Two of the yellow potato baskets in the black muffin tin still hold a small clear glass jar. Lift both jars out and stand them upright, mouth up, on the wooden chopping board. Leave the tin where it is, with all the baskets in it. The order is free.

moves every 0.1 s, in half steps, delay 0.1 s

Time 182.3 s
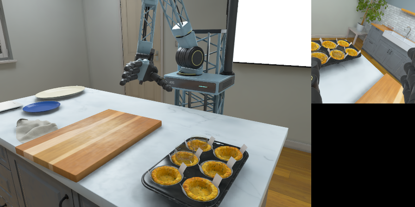C518 R491547474510517402407468485152t500408676i530590678m500590678r470590678e506427575

hold
Ri500503499r500503499
Ri500513494r500513494
Ri500520490r500520490
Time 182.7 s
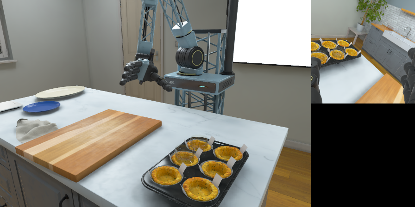C518 R491547474510517402407468485152t500408676i530592678m500590678r470592678e506427575

Ri500528483r500528483
Ri500522485r500522485
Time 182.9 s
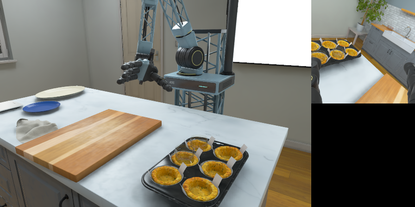C518 R491547474510517402407468485152t500408676i530605671m500590678r470605671e506427575

Ri500512491r500512491
Ri500506495r500506495
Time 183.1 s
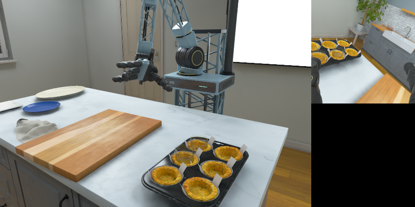C518 R491547474510517402407468485152t500407676i530620661m500590678r470620661e506427575

Ri500503497r500503497
hold
R510502495503504497500t500504500i500502498m500497500r500502498
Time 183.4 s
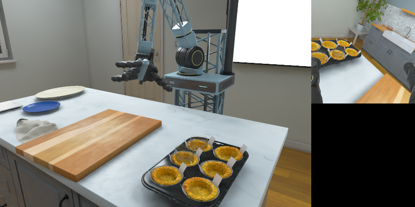C518 R491547474510517402407468485152t500407676i530623659m500590678r470623659e506427575

R525508485507508495500t500507500m500493500
R546512474512514492500t500510500m500490500
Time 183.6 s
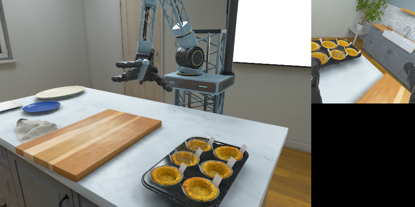C518 R491547473510517402406469485152t500408676i530621660m500589678r470621660e506427575

R558516467518522489500t500510500m500490500
R567518463522526488500t500510499m500490499
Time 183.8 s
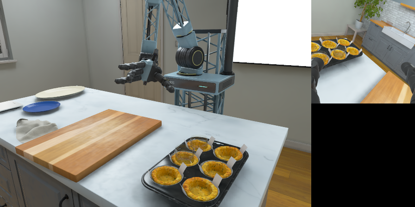C518 R494548471507520402405471487149t500413676i530622660m500585679r470622660e510425574

R568520462524526486500t500508499m500490499
R554516471518520489500t500507500m500489500
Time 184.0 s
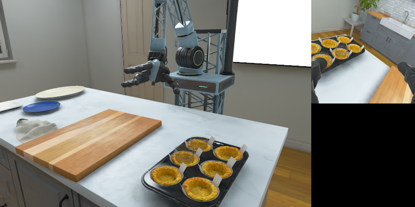C518 R502551467498528404403477495133t500420676i530622660m500576678r470622660e517423573

R531508485511512494500t500506500m500489500e544492494
R511504497t500507500m500489500e534494493
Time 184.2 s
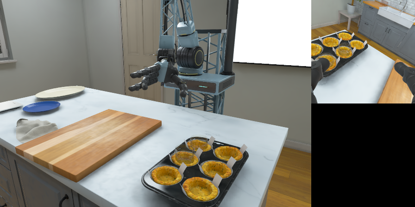C518 R509553463492535407402481501122t500425676i530622660m500570678r470622660e523422572

R506502497503502500500t500507500m500495500e527496492
R506502497503502500500t500508499m500495500e524498492
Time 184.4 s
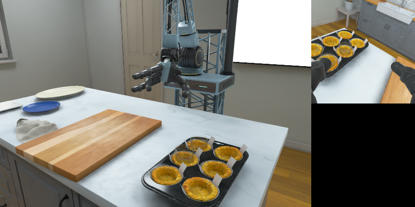C518 R510554463490537408402482503114t500427676i530622660m500565678r470622660e527421571

R506500497503502500500t500508499e525498493
R506500497501502499500t500503500m500499500e525498496
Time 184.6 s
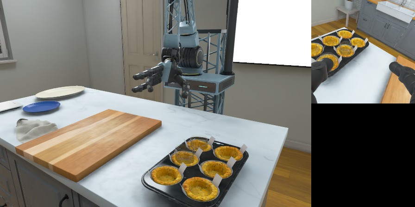C518 R510554462490538408402482504105t500432676i530622660m500561678r470622660e529421570

R507500495501504499500t500503501i500501499m500488500r500501499e525498493
R507504495503504500500t500499500i500503497m500499500r500503497e529498489
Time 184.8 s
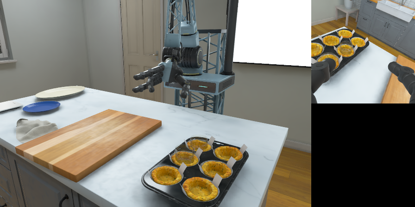C518 R511554462489539408402483504099t500436676i530622660m500559678r470622660e532421570

R507506498504502498500t500502500e536500484
R506508497503502497500t500503500m500501500e539502484
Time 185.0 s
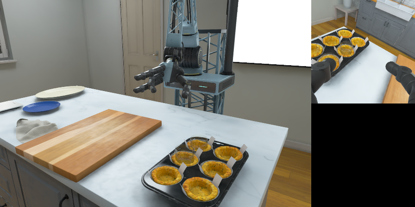C518 R512554462488539409402483506094t500436676i530621660m500553678r470621660e535421568

R506504497t500504500i500505496m500502500r500505496e538500486
R506502497503504500500e539500490
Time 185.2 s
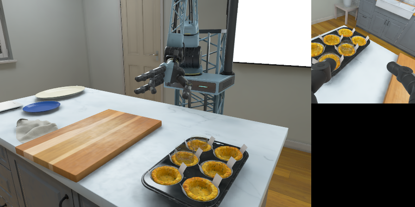C518 R512555461488541409401484506096t500437676i530621660m500556678r470621660e539421567

R506498497i500503497r500503497e542498493
R507494495e544500494
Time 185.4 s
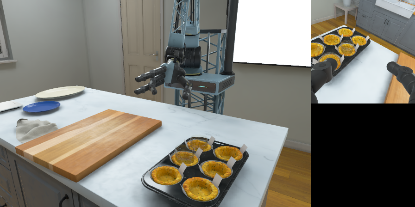C518 R513556461487541410401484507094t500439676i530624658m500556678r470624658e543421566

R507498495501502499500e541502491
R506504497503504497500e538504489
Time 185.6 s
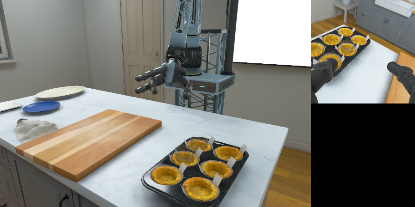C518 R513555461487542410401484507094t500440676i530625657m500557678r470625657e547421565

R506506497e538506486
R506506497501502499500e539506487
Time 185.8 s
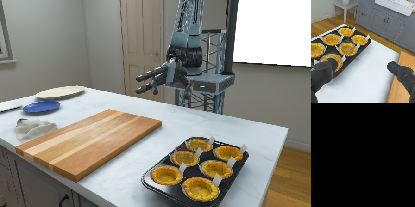C518 R514556460486543411401485508094t500440676i530625657m500557678r470625657e551421564

R506504497503504500500e541506489
R507500495e541504491
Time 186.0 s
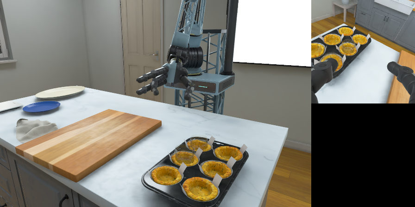C518 R515556460486543411401486508094t500440676i530625657m500557678r470625657e555422562

R507496495501502499500e542504493
R507498495501504499500e546506494
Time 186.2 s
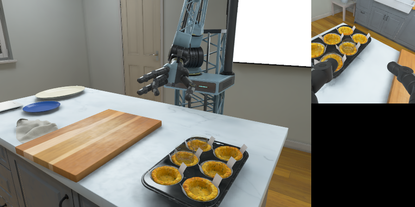C518 R515556460485544412402486510094t500440676i530625657m500557678r470625657e560422561

R511502494504506498500e555510494
R515504490504506498500e563512493
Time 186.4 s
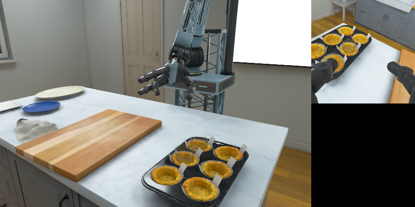C518 R516556459484545412402486511094t500440676i530625657m500557678r470625657e564423561

R517504488506506497500e565514492
R517504488506506497500e562514495
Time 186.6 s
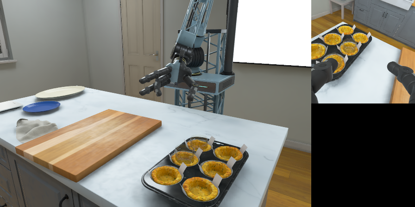C518 R518557458483547413402487512094t500440676i530625657m500557678r470625657e571424560

R517504491506506497500e559516495
R517506491506508497500e554516498
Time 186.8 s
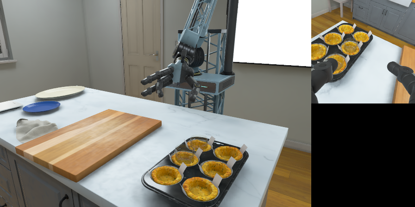C518 R519557457482548414402488514094t500440676i530625657m500557678r470625657e577426559

R517506488506508497500e548514498
R521506486506508497500e550516499
